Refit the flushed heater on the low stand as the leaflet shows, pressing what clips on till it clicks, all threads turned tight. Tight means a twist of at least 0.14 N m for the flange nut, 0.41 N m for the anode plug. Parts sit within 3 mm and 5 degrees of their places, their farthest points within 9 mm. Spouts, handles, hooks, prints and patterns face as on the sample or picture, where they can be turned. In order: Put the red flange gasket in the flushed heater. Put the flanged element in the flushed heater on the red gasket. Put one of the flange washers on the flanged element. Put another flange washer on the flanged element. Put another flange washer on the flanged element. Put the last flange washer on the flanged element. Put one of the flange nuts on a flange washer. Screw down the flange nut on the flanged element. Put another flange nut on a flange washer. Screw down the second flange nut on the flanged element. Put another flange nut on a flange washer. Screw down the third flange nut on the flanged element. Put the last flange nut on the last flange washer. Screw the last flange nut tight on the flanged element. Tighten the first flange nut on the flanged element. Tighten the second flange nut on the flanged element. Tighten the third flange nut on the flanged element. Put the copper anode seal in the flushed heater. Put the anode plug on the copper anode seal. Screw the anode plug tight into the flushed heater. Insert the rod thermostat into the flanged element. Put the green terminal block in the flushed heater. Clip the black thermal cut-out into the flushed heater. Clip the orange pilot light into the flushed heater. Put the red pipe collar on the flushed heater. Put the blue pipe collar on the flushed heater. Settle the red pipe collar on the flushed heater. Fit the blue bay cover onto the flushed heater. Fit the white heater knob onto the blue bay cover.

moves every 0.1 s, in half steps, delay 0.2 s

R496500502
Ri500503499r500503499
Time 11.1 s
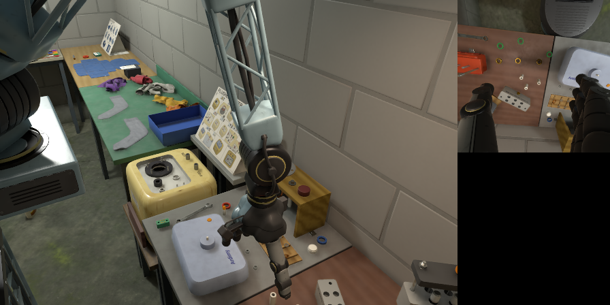C532 R521650382502600502447499585152t500408676i530590678m500590678r470590678e472472391

Ri500512494r500512494
Ri500520490r500520490
Ri500528482r500528482
Ri500522485r500522485
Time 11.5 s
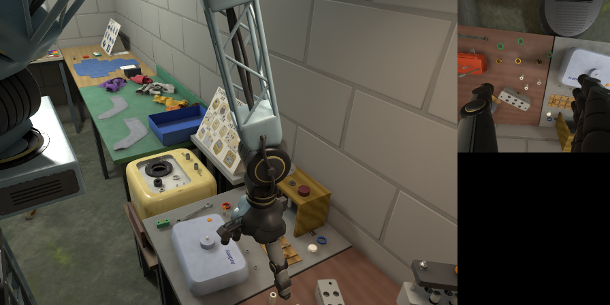C532 R521650381502600502447499585152t500408676i530597675m500590678r470597675e471471389

Ri500515488r500515488
Ri500508494r500508494
hold
hold
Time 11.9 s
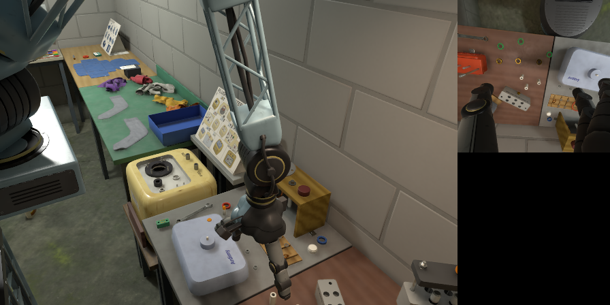C532 R521650381502600502447499585152t500407676i530622659m500590678r470622659e471471389

R500504509t500504500m500496500
Rt500507500m500493500
Rt500510500m500490500
R500506509t500511500m500490500
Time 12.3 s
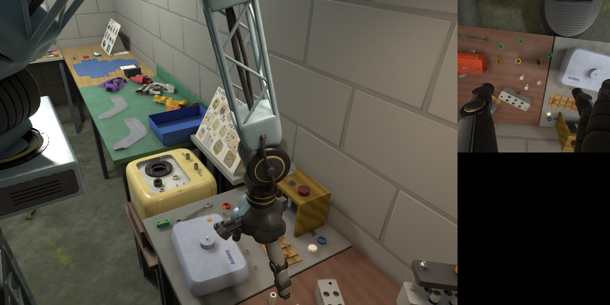C532 R521650381502600502447499585152t500410676i530625657m500588678r470625657e471471389

Rt500510499m500490499
Rt500508499m500490499
Rt500507500m500489500
Rt500506500m500489500
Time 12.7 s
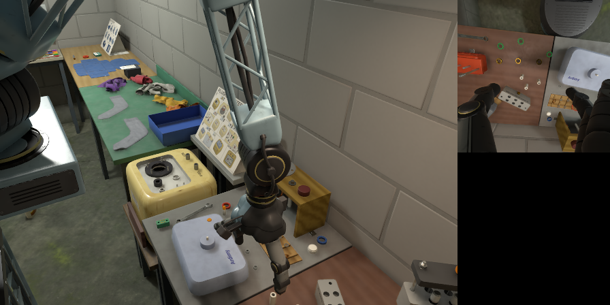C532 R521650381502600502447499585129t500422676i530625657m500575678r470625657e471471389

Rt500507500m500494500
Rt500507500m500495500
Rt500508500m500496500
Rt500503500m500498500
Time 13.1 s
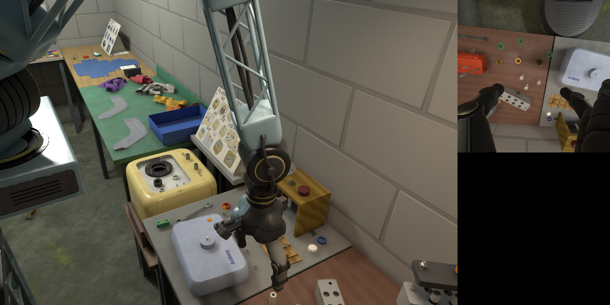C532 R521650381502600502447499585111t500429676i530625657m500564678r470625657e471471389

Rt500508501i500498502m500481500r500498502
Rt500498499i500499500m500499500r500499500
Rt500501499
Rt500501500i500501499m500503500r500501499
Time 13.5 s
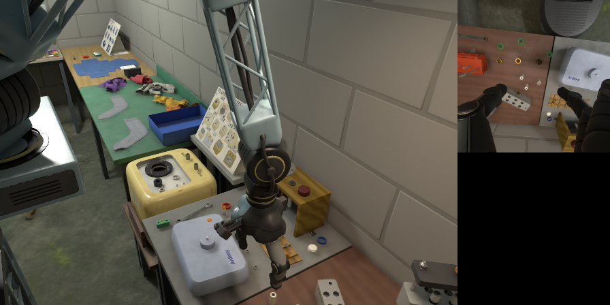C532 R521650381502600502447499585095t500435677i530624658m500554678r470624658e471471389

Rt500503500i500505496m500504500r500505496
Rt500503500i500505496r500505496
hold
hold
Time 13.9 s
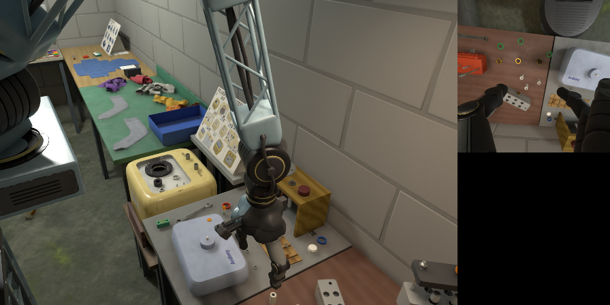C532 R521650381502600502447499585099t500436676i530623659m500558678r470623659e471471389

hold
hold
hold
R500508512
R499510514
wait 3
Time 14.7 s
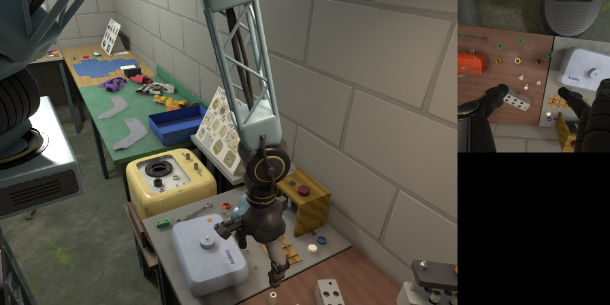C532 R521651382502600502447499585099t500437676i530623658m500560678r470623658e471471390

B500500501
B500500506
B500500516
B500500527
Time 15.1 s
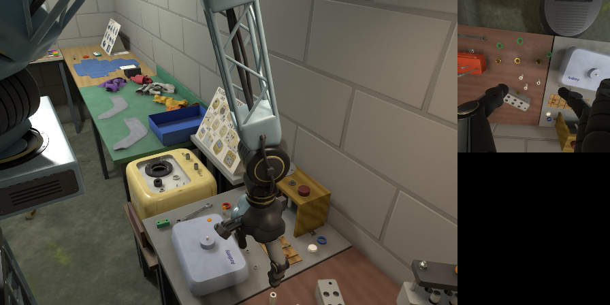C532 R521651382502600502447499585099t500437676i530623658m500560678r470623658e471471390

R500504512 B500500538
R501504513 B500500548
B500500556
B500500563
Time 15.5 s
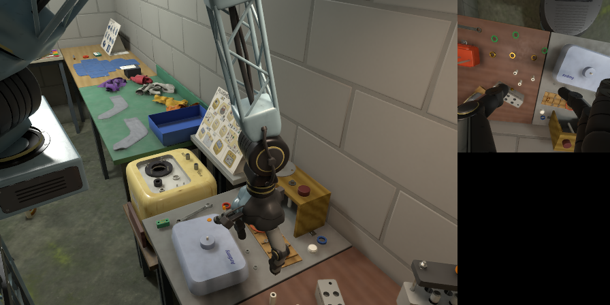C532 R521651392502600502441499581099t500437676i530623658m500560678r470623658e471471397

B500500569
R498506508 B500500574
B500500577
B500500579
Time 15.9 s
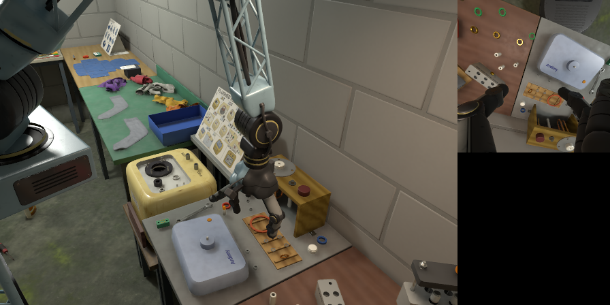C532 R520651419501600503428499569099t500437676i530623658m500560678r470623658e470471415

B500500578
B500500576
B500500572
B500500567
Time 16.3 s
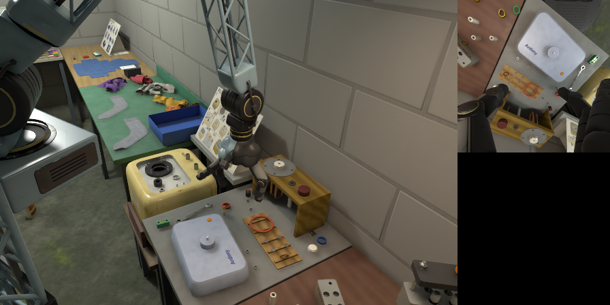C532 R511651452501600503414499551099t500437676i530623658m500560678r470623658e463471437

B500500559
B501500551
B501500542
B501501532
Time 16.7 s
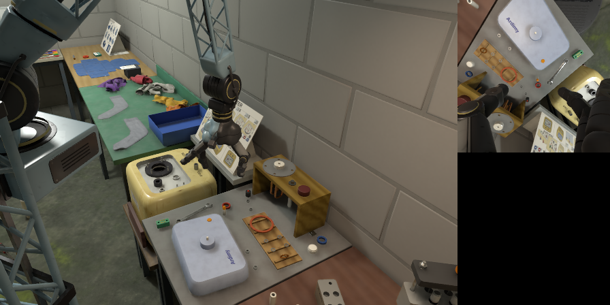C532 R497651478500600503406499533099t500437676i530623658m500560678r470623658e454471454

R497506504 B501501521
B501501511
R497506504
hold
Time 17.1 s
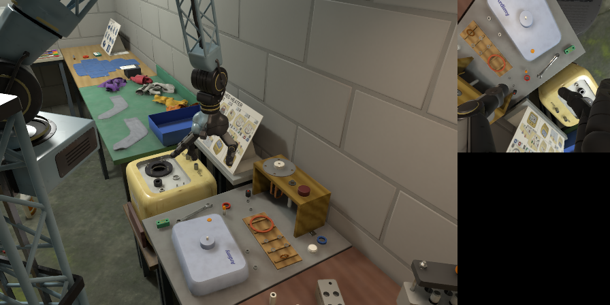C532 R489651490500600503403499524099t500437676i530623658m500560678r470623658e448471462

hold
hold
hold
R505510497500504500500 B500500500
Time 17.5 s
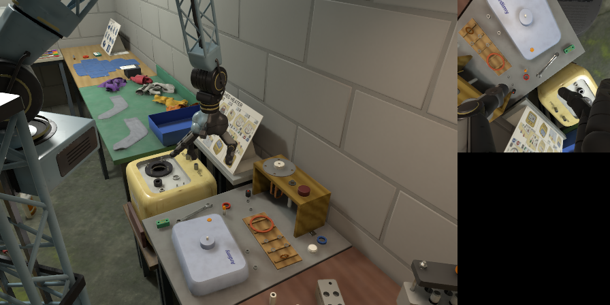C532 R489651491500600503403499523099t500437676i530623658m500560678r470623658e448471462

R518522492500510500500
R536542491499516498500
R548560492497522499500
R560576490497528499500
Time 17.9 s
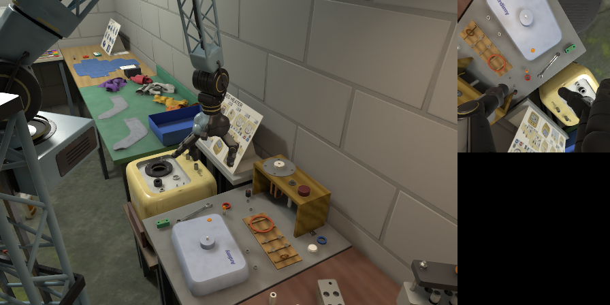C532 R491652489500600503404499527099t500437676i530623658m500560678r470623658e450472461

R572584485497534499500
R575586484497534499500
R575586484497534499500
R574586485499534498500
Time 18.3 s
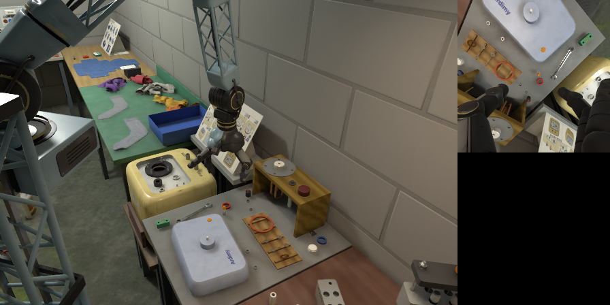C532 R504666486500600502411499545099t500437676i530623658m500560678r470623658e461485463

R574586485499534498500
R571588484499534498500
R564586488499532498500
R550578491499528498500
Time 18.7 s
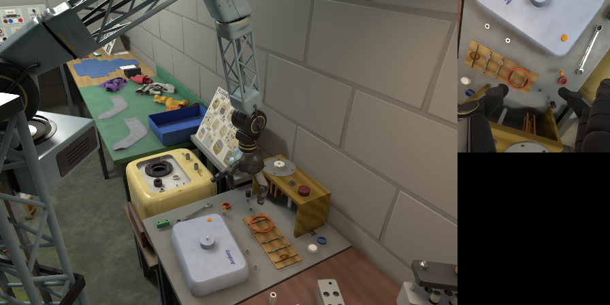C532 R521683482500600501425499566099t500437676i530623658m500560678r470623658e474502463

R535566497499522498500
R519550501499514498500
R506534503499506498500
R497520504
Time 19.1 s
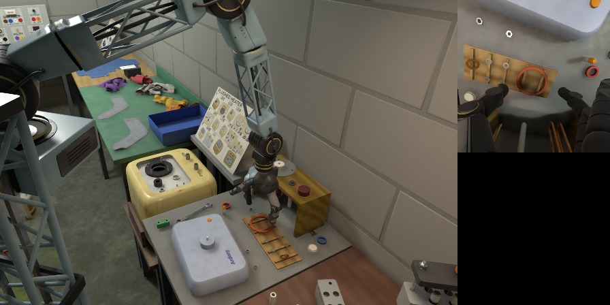C532 R533699479500600500441500580099t500437676i530623658m500560678r470623658e482519462

hold
hold
hold
hold
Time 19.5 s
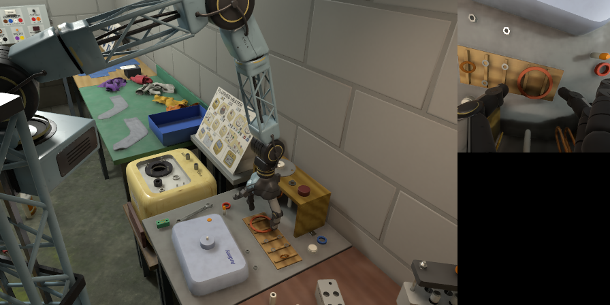C532 R534703478500600500443500582099t500437676i530623658m500560678r470623658e483523463

hold
R497502506
hold
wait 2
R497512506
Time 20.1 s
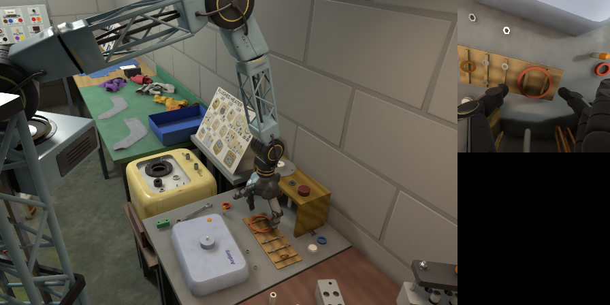C532 R535703479500600500443500582099t500437676i530623658m500560678r470623658e483522463

R497520506
R497530506
R495534507
R495534507
R495528507
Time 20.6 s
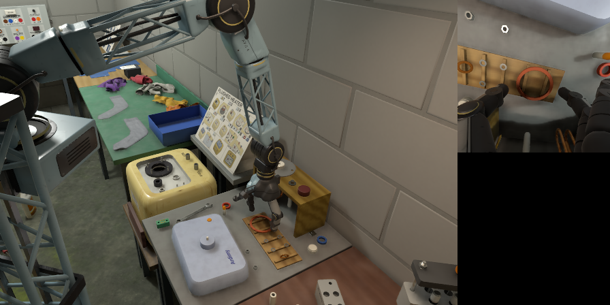C532 R535706479500600500443500582099t500437676i530623658m500560678r470623658e484525463

R497520506
R496516505
hold
hold
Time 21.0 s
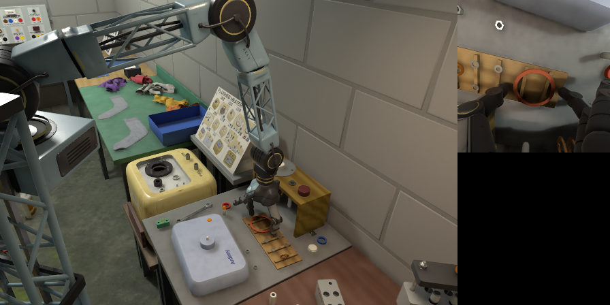C532 R535711479500600500443500582099t500437676i530623658m500560678r470623658e485530464

Rt500501500m500499500
Rt500505500m500495500
Rt500508500m500492500
Rt500511500m500490500
Rt500501500i500501499m500497500r500501499
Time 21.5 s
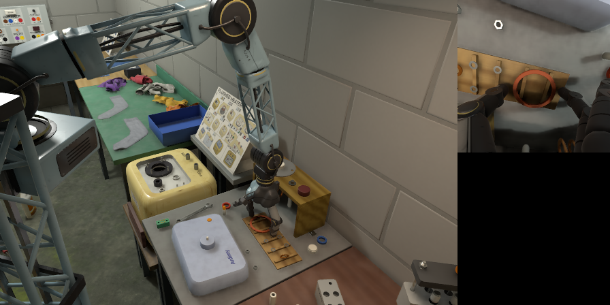C532 R535712479500600500443500582097t500438676i530623658m500559678r470623658e485531464

Rt500496500
Rt500498500m500498500
Rt500503500i500502498m500496500r500502498
hold
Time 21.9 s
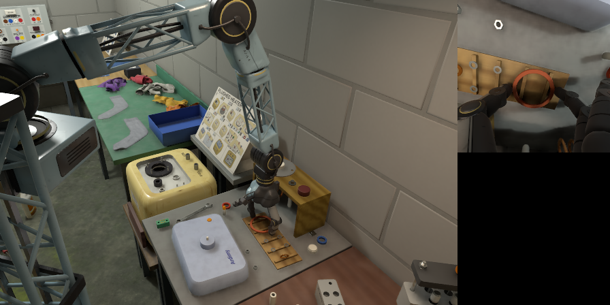C532 R535712479500600500443500582085t500444676i530623659m500552678r470623659e485531464

Rt500505500
Rt500500499m500499500
Rt500504499i500501498m500493499r500501498
Rt500508499i500498502m500487498r500498502
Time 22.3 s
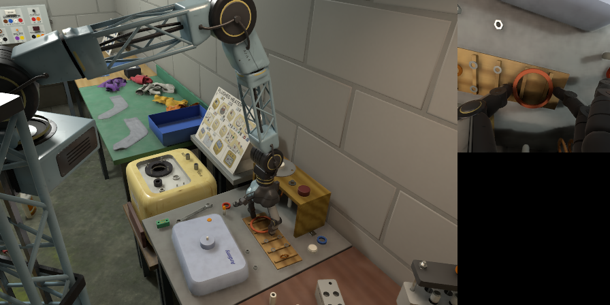C532 R535712479500600500443500582080t500446676i530622659m500549678r470622659e485531464

Rt500511500i500494505m500483498r500494505
Rt500510500i500493506m500488499r500493506
Rt500507500i500492506r500492506
Rt500506500
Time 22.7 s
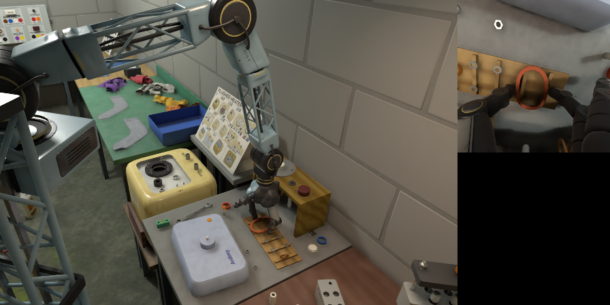C532 R535712479500600500443500582060t500453675i530618663m500536677r470618663e485531464

Ri500499501m500498500r500499501
Ri500504497r500504497
Ri500506495m500499501r500506495
Ri500506495r500506495
